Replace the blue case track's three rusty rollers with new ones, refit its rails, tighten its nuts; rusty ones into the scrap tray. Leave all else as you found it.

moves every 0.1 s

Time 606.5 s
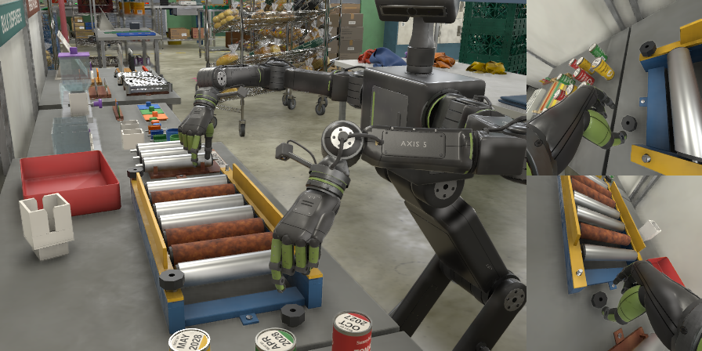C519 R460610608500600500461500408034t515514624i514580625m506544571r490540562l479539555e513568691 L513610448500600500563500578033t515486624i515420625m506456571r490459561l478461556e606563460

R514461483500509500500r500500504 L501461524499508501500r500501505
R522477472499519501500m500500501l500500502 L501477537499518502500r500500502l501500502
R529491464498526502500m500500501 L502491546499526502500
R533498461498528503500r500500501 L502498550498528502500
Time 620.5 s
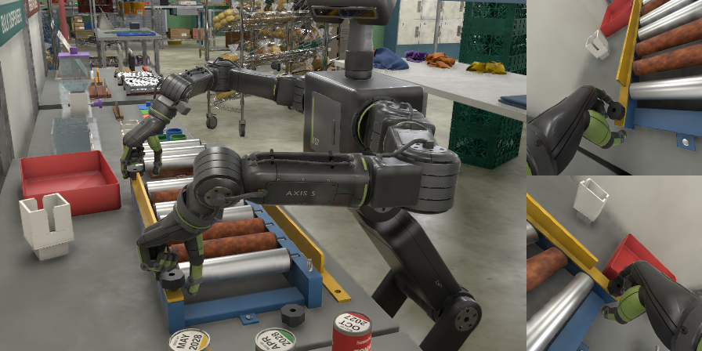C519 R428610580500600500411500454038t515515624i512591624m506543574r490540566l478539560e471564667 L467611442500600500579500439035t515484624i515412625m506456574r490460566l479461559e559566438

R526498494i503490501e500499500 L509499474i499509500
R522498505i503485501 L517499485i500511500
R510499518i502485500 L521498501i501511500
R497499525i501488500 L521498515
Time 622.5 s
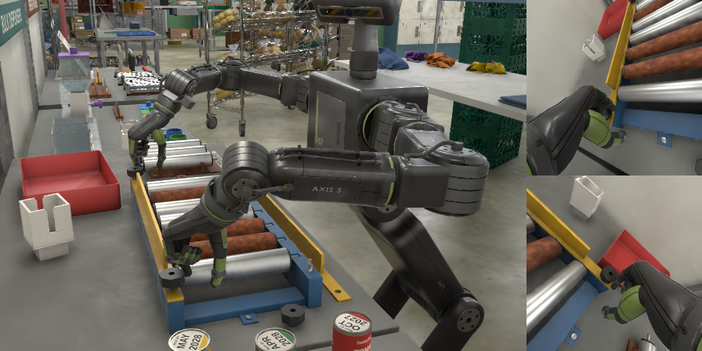C519 R426609590499600499412499453026t515515624i515568624m506543574r490540566l478539560e477565673 L475610449500600500580500439028t515484624i515426625m506456574r490460566l479461559e566567438

R489504482i497516502 L480501498i500495500
R502501475i499511500 L483500486
R500497480i501504500 L486499492
R493497486i502499500 L488499502i498502500
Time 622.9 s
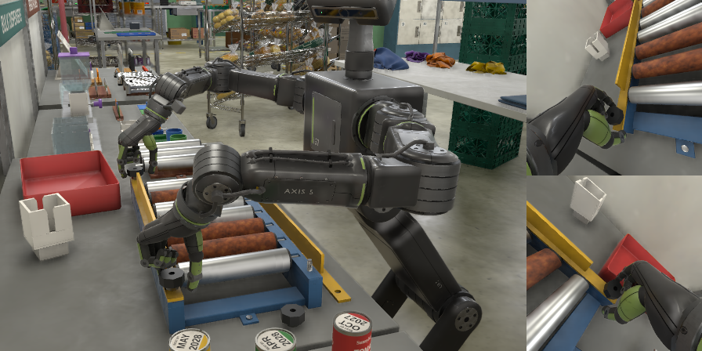C519 R423610581500600500412500453033t515515624i514582625m506543574r490540566l478539560e471565666 L466611447501600500579500439031t515484624i516420625m506456574r490460566l479461559e559566438

R492498494i502497500 L492498506
Ri501497500
Ri500498500
Li501500500
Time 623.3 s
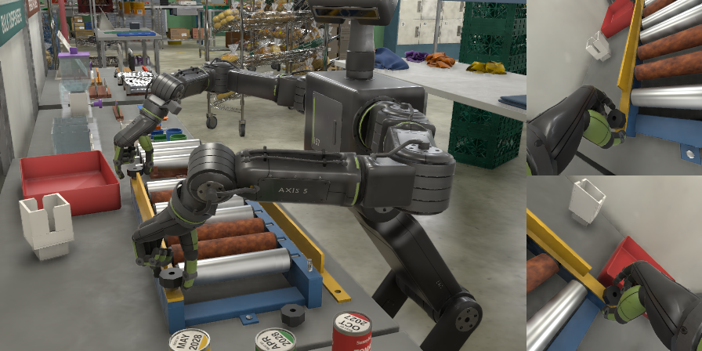C519 R421610580500600500412500453032t515515624i515579625m506543574r490540566l478539560e470565664 L465610448500600500580500439030t515485624i514422625m506456574r490460566l479461559e557566438

hold
hold
R508499505e503497504 L508499495
R516499507e506496509 L514499489
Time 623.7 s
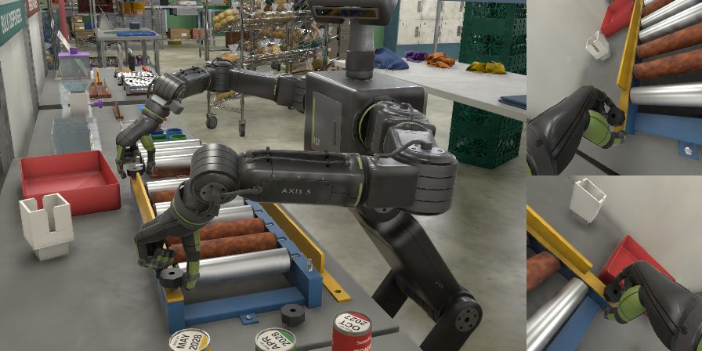C519 R423610581500600500411500453032t515515624i515579626m506543574r490540566l478539560e470564665 L467610446500600500580500439031t515485624i515419626m506456574r490460566l479461559e558566438

R524498500 L510498481
R527499492 L505499474
R527499495i501489500 L509500475i499511500
R523499505i501484500 L517499485i500513500
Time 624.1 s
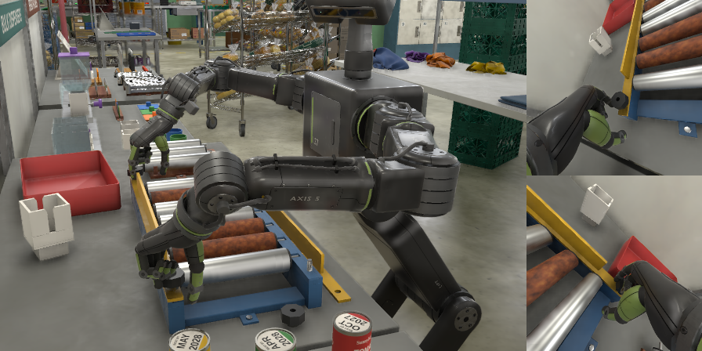C519 R433610579500600500412500453035t515515624i515585626m506543574r490540566l478539560e471563666 L469610437500600500580500440033t515485624i514417625m506456574r490460566l479461559e559567438

R510498517i501485499 L521498501i501512499
R497499525i500490499 L520498516i502509499
R483500526 L512499528i502505500
R473501523i498502500 L503500532
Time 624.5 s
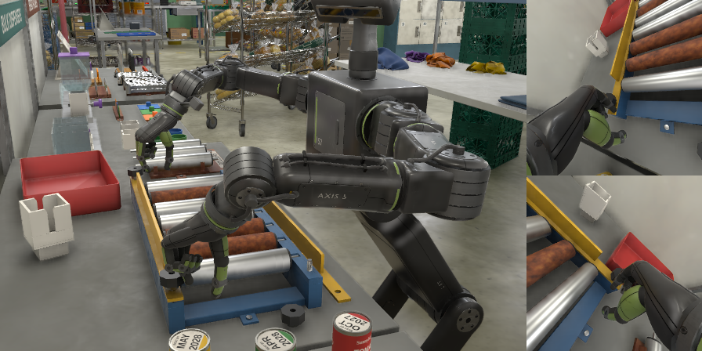C519 R433609586499600500412499452024t515515624i517564623m506543574r490540566l478539560e476565672 L477610441499600500580501440026t515485624i515430624m506456574r490460566l479461559e567567437

R470503511i497511502 L492502527i501496501
R476505496i497515502 L484502515i500494500e489496501
R491504482i498514501e487495482 L481501498i499494500
R504500475i499510500e487496482 L483499486
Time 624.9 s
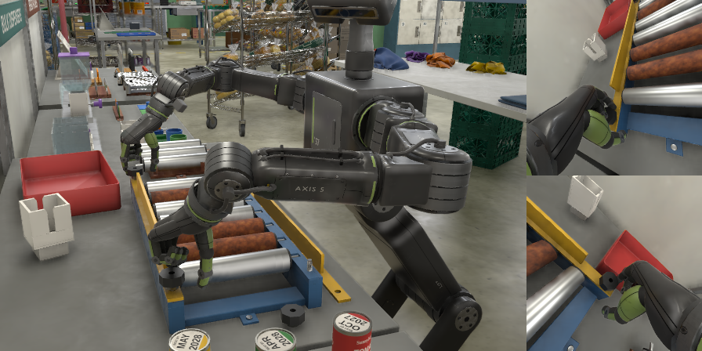C519 R424610585500600500411500454031t515515624i513579625m506543574r490540566l478539560e474564670 L470610448501600500579500439030t515484624i516421625m506456574r490460566l479461559e563566438

R509497475i500506500e488497482 L485498482
R508498475 L485499484
R496498480i502497501 L483499496i499504500
R483498488i502496501 L483499511i500503500
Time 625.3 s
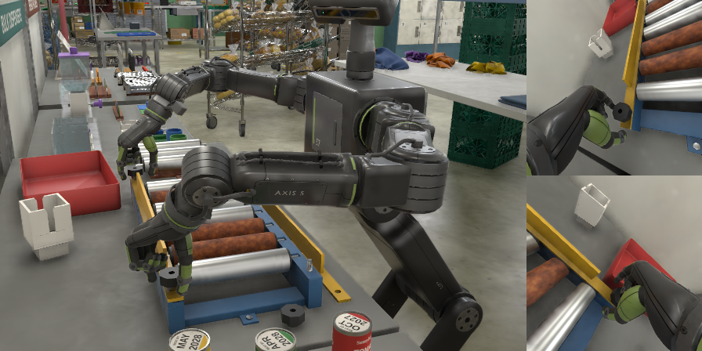C519 R424609575500600500412500453033t515515624i514582625m506543574r490540566l478539560e469563662 L462610444500600500580500439030t515484624i515421625m506456574r490460566l479461559e554566439

R478499509i501496500 L497499526
R481500528 L515498530
R498499531 L525497516
R515499520t494508500 L522497497t504497500
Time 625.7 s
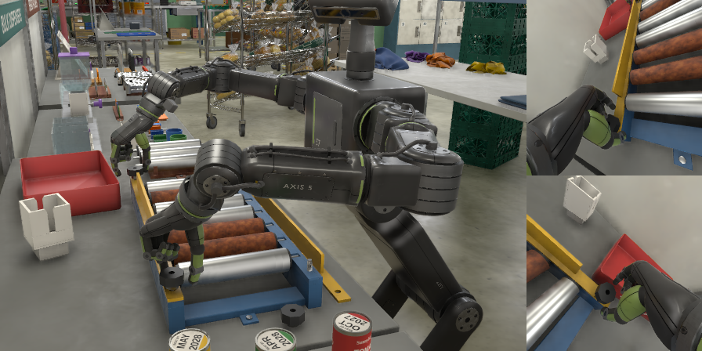C519 R420609584500600500411500454033t516514624i515579625m506543574r490540566l478539560e471565666 L468610451500600500580500439031t514485624i515422625m506456574r490460566l479461559e559566438

R522499495e501496501 L504499478t501499500
R518499474t500501500 L485500472
R502500471i501498500 L476500485i500501500
R486500482i501495500 L480500505e481494504
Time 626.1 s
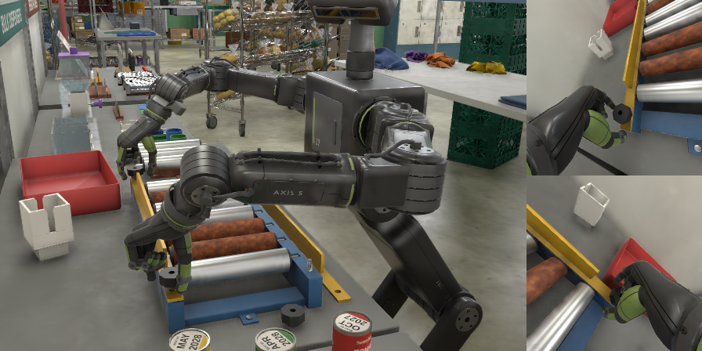C519 R423610575500600500411500453031t515516624i515579625m506543574r490540566l478539560e469564662 L462610444500600501580500439031t515485624i515421625m506456574r490460566l479461559e554567439

R480498508i500498500 L498499523
R484498528 L517496530
R499498532i500501500 L527496518
R514498521t493507499 L522497498
